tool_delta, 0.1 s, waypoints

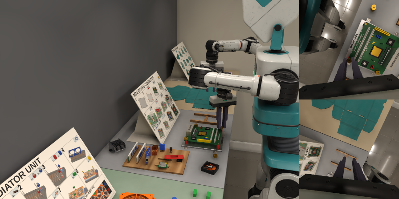R 341 554 1587, 0 100 0, 100 0 -9, 26. L 353 670 1338, 0 100 0, -97 0 -24, 19. Base. Camera 722, -1 36 93, 100 3 0

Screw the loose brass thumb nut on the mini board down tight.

R500500500500501500499 L501501499500500551495 B500500500
